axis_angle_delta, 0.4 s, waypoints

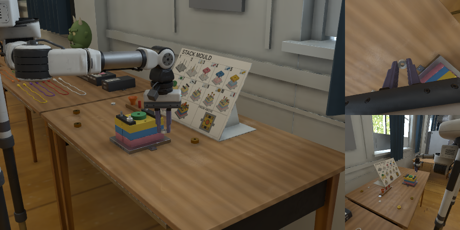R 651 -262 113, 1 -1 -100, -94 33 -1, 19. Base. Camera 384 -1382 564, 24 91 -33, 96 -26 -2

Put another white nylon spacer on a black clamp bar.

position: 1.1 13.4 3.6; rotation: 0.03 0.02 1.00 21.1; gripper: 0.0
base: 0.0 0.0 0.0
